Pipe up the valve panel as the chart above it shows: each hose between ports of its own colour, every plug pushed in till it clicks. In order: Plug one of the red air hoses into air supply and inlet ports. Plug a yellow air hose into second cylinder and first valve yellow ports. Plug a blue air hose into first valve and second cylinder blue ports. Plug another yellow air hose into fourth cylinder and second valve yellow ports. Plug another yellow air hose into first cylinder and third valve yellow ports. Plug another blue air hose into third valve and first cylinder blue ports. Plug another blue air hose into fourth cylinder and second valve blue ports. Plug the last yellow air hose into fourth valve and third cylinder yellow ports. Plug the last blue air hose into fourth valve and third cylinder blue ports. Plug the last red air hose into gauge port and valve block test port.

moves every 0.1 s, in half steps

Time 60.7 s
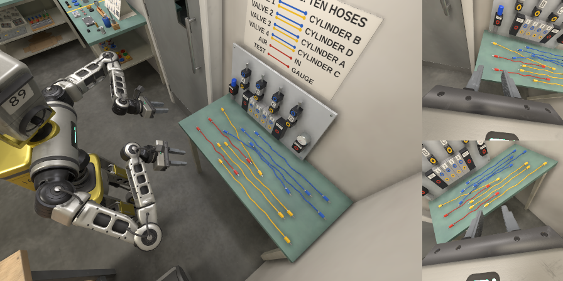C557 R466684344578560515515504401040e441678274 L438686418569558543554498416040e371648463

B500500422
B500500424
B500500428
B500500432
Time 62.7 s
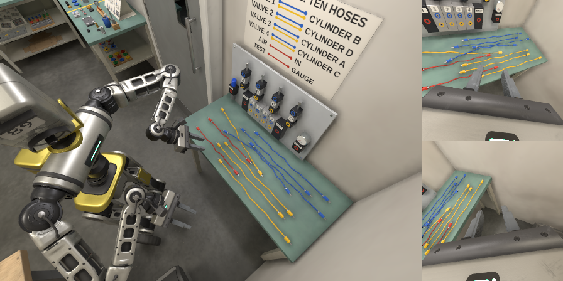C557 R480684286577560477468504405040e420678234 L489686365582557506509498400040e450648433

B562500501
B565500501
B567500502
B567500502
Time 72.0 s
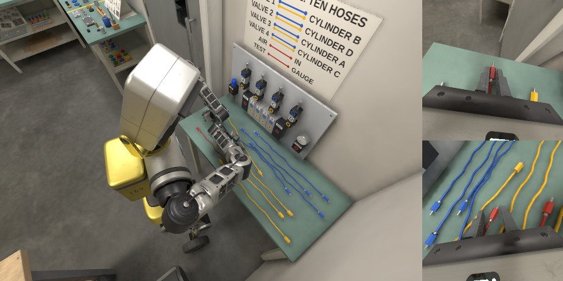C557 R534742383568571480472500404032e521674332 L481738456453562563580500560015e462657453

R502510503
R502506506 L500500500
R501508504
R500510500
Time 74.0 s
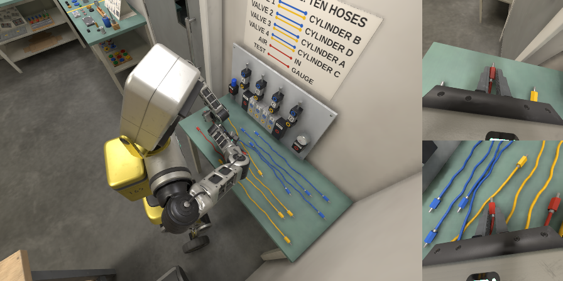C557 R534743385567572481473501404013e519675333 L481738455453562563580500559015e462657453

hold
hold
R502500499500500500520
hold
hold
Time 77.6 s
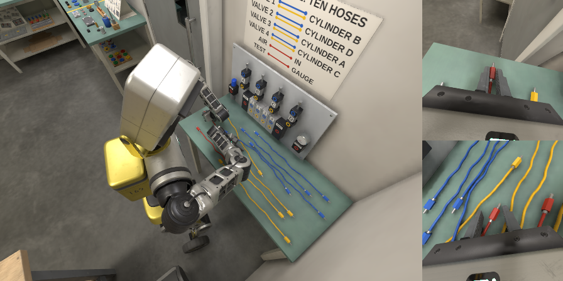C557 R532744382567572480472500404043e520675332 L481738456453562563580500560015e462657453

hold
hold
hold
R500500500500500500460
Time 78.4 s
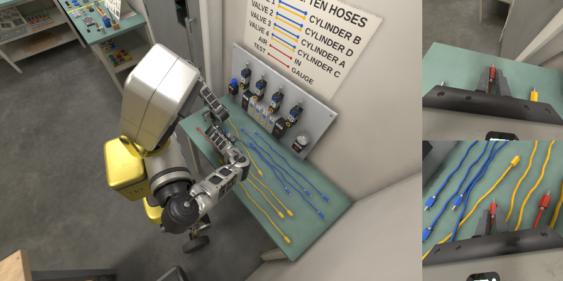C557 R531743382567571481472500404014e520675332 L481738455453562563580500559015e462657453

hold
hold
hold
hold
hold
hold
hold
hold
R502506496
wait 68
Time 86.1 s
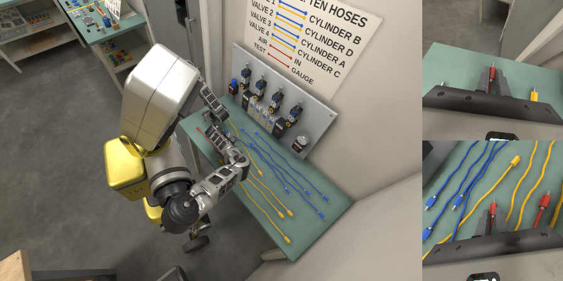C557 R531743382568571481472501404014e520676332 L481738455453562563580500559015e462657453

L486500483490504493500
L472500464480508485500
L467500454476510483500
L469500453474510484500
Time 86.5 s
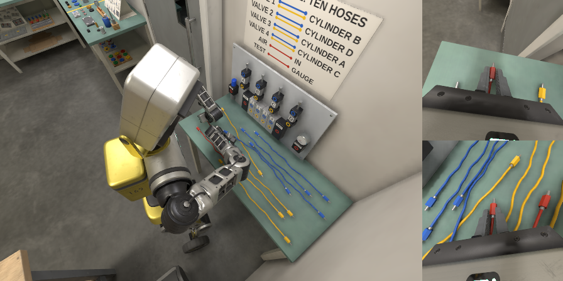C557 R531743382568571481472500404014e520676332 L476738449462573557583500555015e454655457

L469498453475510486500
L467498450479512488500
L466498448484512492500
L464498447487512495500
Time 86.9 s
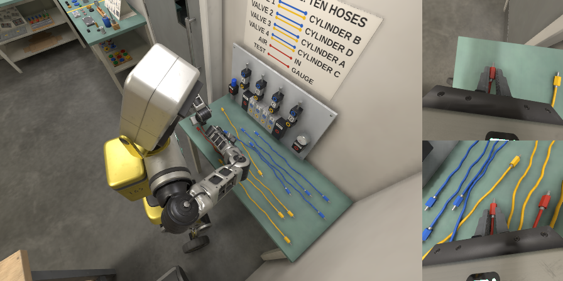C557 R531743382568571481472500404014e520676332 L468738438474584548588500548015e444653459

L465498451489510495500
L469498456492510496500
L478500466493508497500
L485500479e504500499
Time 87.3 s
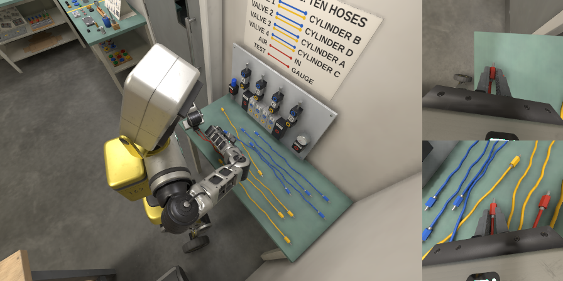C557 R531743382568571481472500404014e520676332 L462737428481588544591500541015e441655459

hold
hold
L500500500
L500500500500502500500
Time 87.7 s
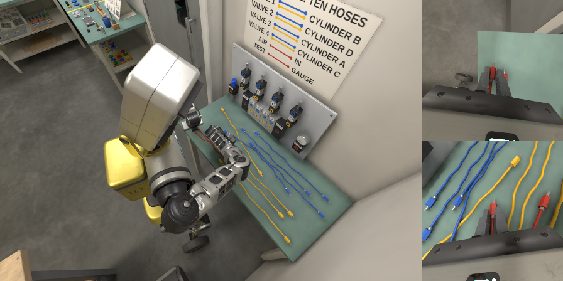C557 R531743382568571481472500404014e520675332 L461737427481588543591500541015e442654459

hold
hold
R500500500500500500500
hold
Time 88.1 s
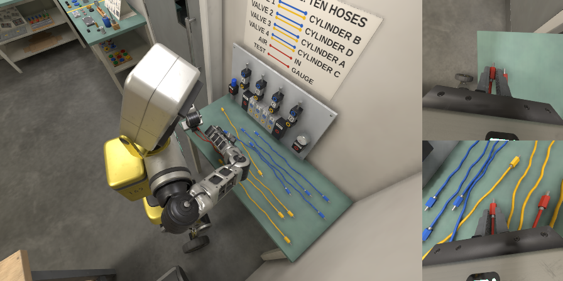C557 R531743382568571480472500404013e519675332 L461737427481588543592500540015e441654459

hold
hold
R500500500
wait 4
R500500500500500500510
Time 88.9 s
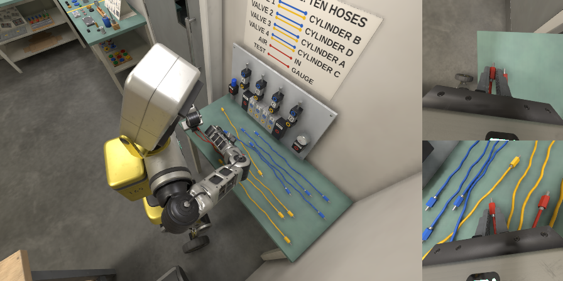C557 R531743382568571481472500404013e520675332 L461737427481588543592500540015e441654459

hold
hold
hold
hold
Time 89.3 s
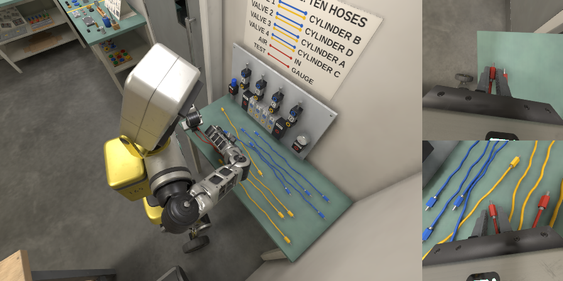C557 R531743382568571481472500404023e520675332 L461737427481588543592500540015e441654459

hold
R508504497500496500500
R515508494500494500500
R511506495500496500500
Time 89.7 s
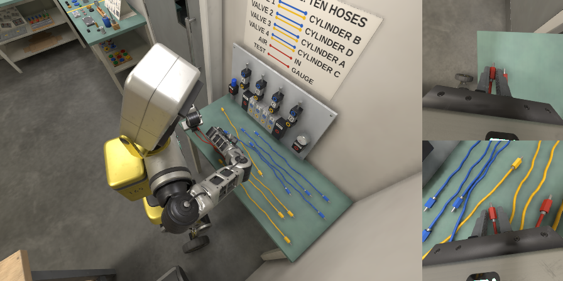C557 R533744381568571482475500403023e521675331 L461737427481588543592500540015e441654459

hold
hold
hold
R500500500500500500477
hold
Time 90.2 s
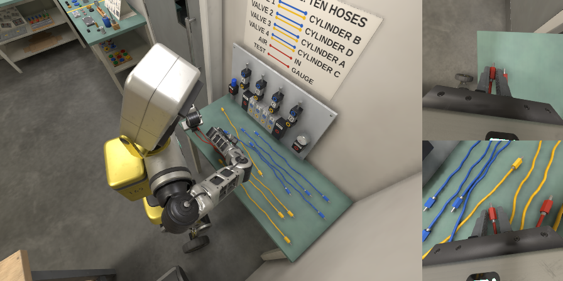C557 R533744381568571483475500403021e521675331 L461737427481588543592500540015e441654459

hold
hold
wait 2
R502474506503498500500 L505492504500504503500
R504448512507494500500 L513484511501510504500
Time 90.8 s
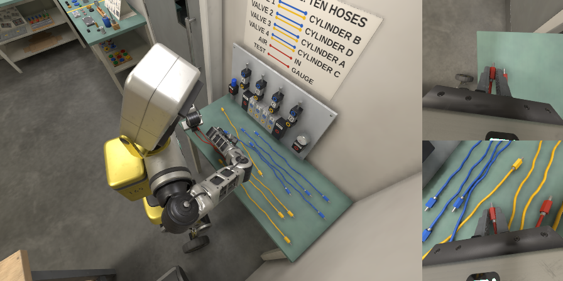C557 R533742382568571484476501403014e522674330 L461737428481588543592501539015e441654459

R507442517512490496500 L520474520502516506500
R507446524517488496500 L524468530501522509500
R510454532521484495500 L530462538503528510500
R511460536525482494500 L535460542505530511500
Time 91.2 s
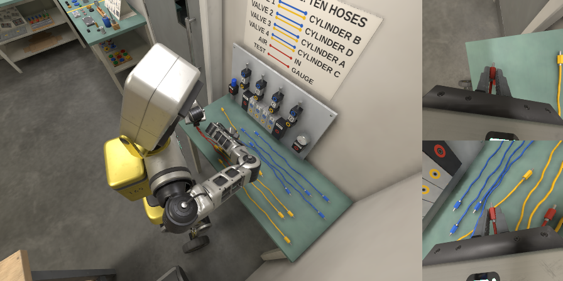C557 R534730387571570499485514402014e528668328 L466730434483586548597507523015e439649460

R511466539527482496500 L536464540507532513500
R507472541526480499500 L535472539508534514500
R504478544526480499500 L533478536509532513500
R500484544526482499500 L535482532508532511500
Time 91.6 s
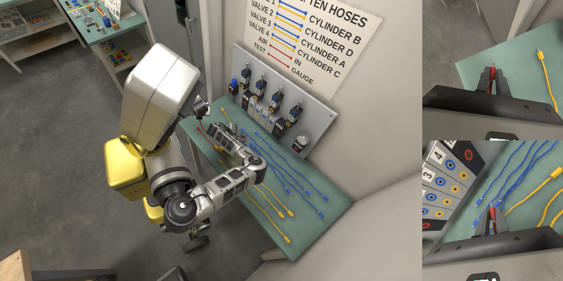C557 R536723396571567524500533406014e532664325 L474723442487582556599516499015e439646461

R498488546524482500500 L535486529508534511500
R497492547524480500500 L534490527511534512500
R495494548526482501500 L534494527513532511500
R493496549525482504500e502502496 L537494528511532509500
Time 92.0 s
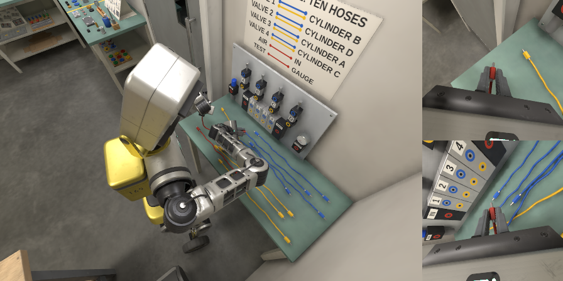C557 R535721407566560545512551415014e533665323 L482721449495576564594526477015e442644460

R493496549525480504500e504502495 L536494526511532509500e502502499
R493496549525480504500e501506492 L536494526511532509500e497510502
R495496548526480506500 L537494528513532508500e493510500
R493492549526480509500 L539492527515534507500e491506501
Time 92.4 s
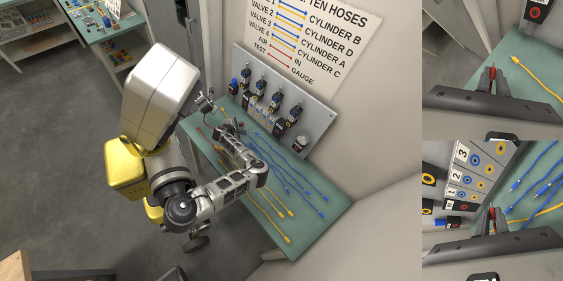C557 R534720418555552565522567429014e534666322 L490719455507570571583536457015e442645460

R492492547527480510500 L539490527515534507500e491502501
R492490547527480510500 L539490527513532505500e488502501
R494490546525478511500 L540490528513532505500e484510499
R494490546524478513500 L539490527515532504500e483508500
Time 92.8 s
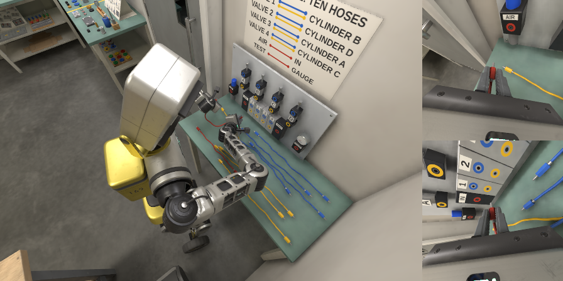C557 R532718429540541582526581447014e533670320 L499717461522563575568545442015e440646461

R492492547524480513500 L539490527517532503500e484502502
R490492549522480514500 L540492525517532503500e488500501
R495496545519482513500 L539496527514526502500e488504501
R501498543515486511500 L537500528510520500500e486510500
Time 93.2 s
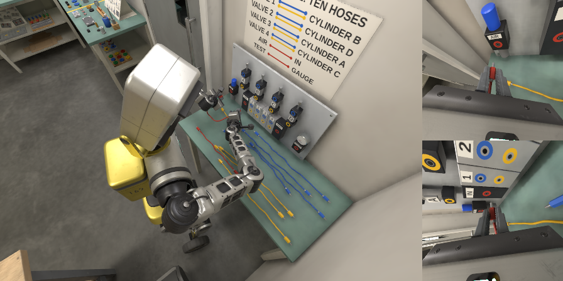C557 R531717439523530593524591465014e529676321 L507716467537555575553554435015e437647461

R505502538510490507500 L530504525507516500500e493504500
R508502531507494503500 L523506523504510499500e504500499
R508502521504498502500 L519504516e503500500
R505502514 L511504509
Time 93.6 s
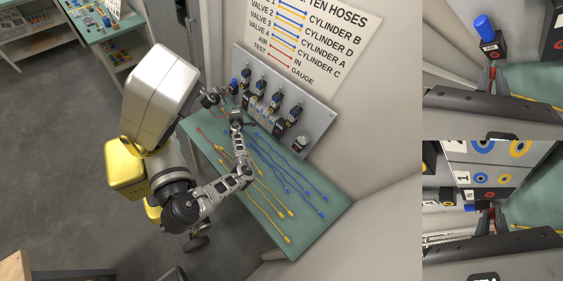C557 R532717446517525595522593471014e522681325 L513717472543552574547556432015e437648461

R503500508 L505502504
hold
L500500500
hold
hold
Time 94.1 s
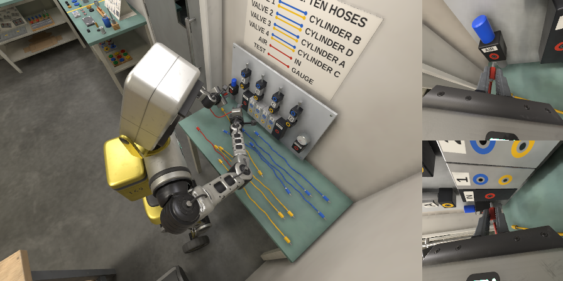C557 R533717447517525595522593471014e521681326 L514717472543552574548556433015e437648461

R509500506 L507500507
R517500510 L515500514
R517500513 L518500514
R515498511 L515500511
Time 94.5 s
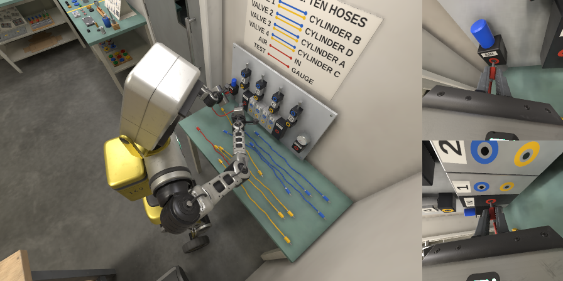C557 R536717449517525595522593471014e518682328 L517717475543552574548556433015e439648460

R514498510 L514498510
R511500509 L513498508
L509500506
R505500504 L506500505
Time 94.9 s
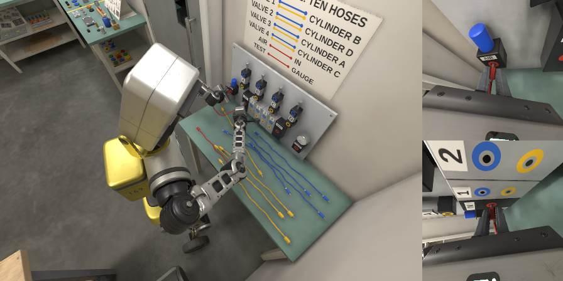C557 R537717450517525595522593471014e516682330 L518717476543552574548556433015e440648460

hold
hold
R508500504 L514498510
R513500505 L520498515
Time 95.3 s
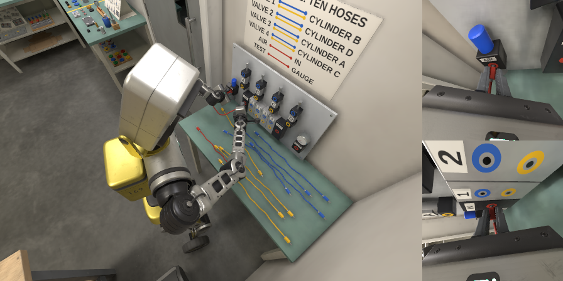C557 R538717451516525595522593471014e515682331 L519717476542552574548556433015e441648460

L518498512
hold
hold
L515496511
L519496513
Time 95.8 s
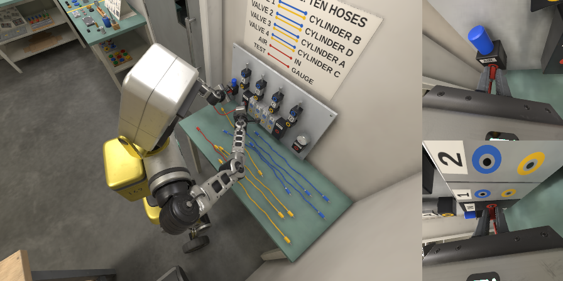C557 R538717451516525595522593471014e514682331 L519717477542553574548556432015e441648460

L520494515
L519494513
hold
hold
L512494506
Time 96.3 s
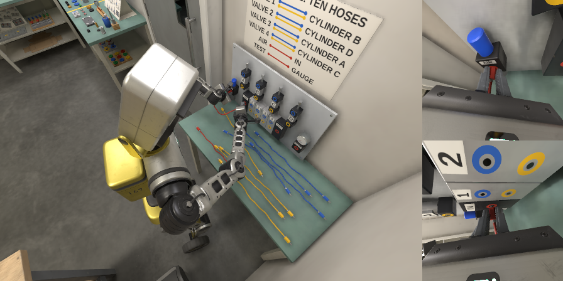C557 R538717451516525595522593471014e514682331 L520717477542553574547556432015e442648460

L507494503
L506494501
hold
hold
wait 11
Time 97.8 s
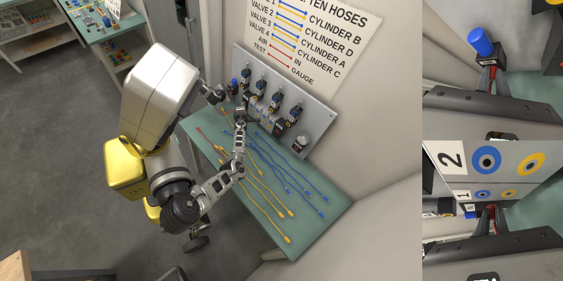C557 R538717451516525595522593472014e515682331 L520717477542553574548556432015e441648460

R515500504
R520500503
R524500503e501490509
R527500503e504486509
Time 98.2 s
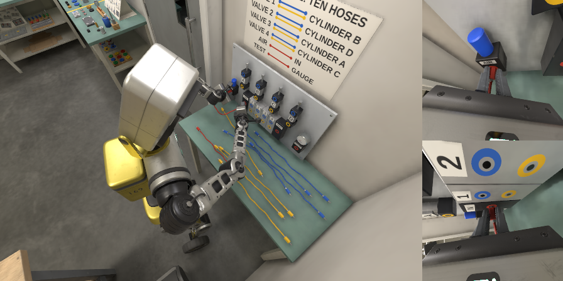C557 R538717451514525596522594472014e515682331 L520717477543553574548556432015e441648460

Re501488509
hold
hold
hold
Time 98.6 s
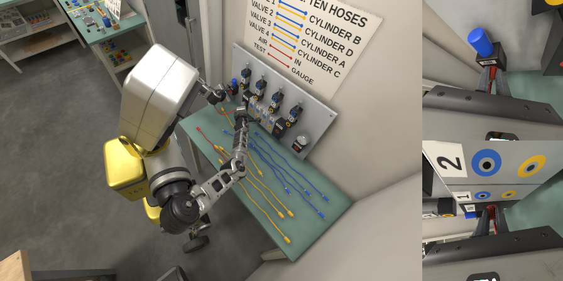C557 R538717451514525596522593472014e516681331 L520717477543553573547556432015e441649460

hold
hold
R527502503
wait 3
Re498488511
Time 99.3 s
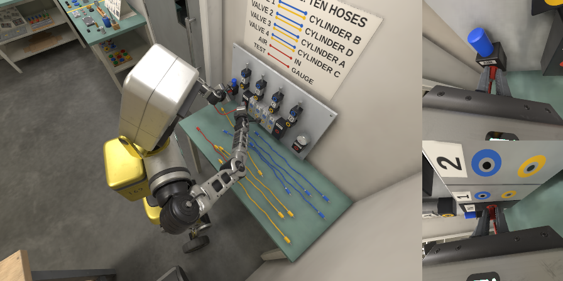C557 R538717451514525596522594472014e515681331 L520717477543553573547556432015e441648460

hold
hold
Re498486511
hold
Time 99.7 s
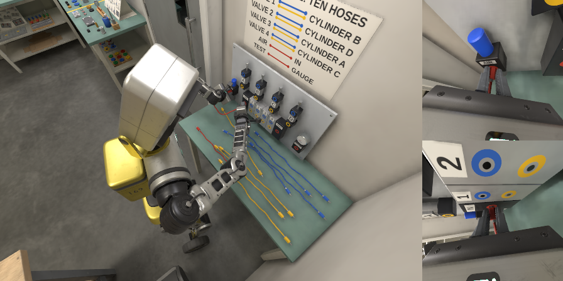C557 R538717451514525596522594472014e516680332 L520717477543553573547556432015e441648460

hold
Re500484510
Re504478512
Re505480511
